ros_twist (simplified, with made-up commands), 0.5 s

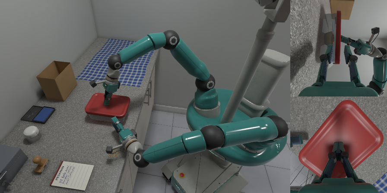R 595 -388 88, 35 0 -94, 1 -100 0, 0. L 614 -255 68, 2 -100 0, 0 0 100, 31. Camera 809 305 759, -41 -62 -67, -83 56 0

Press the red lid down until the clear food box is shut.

right_twist: {linear: {x: -0.001, y: 0.000, z: -0.019}, angular: {x: 0.00, y: 0.00, z: 0.01}}
right_gripper: {position: 0.000}
left_twist: {linear: {x: 0.000, y: 0.000, z: 0.000}, angular: {x: 0.00, y: 0.00, z: 0.00}}
left_gripper: {position: 0.031}
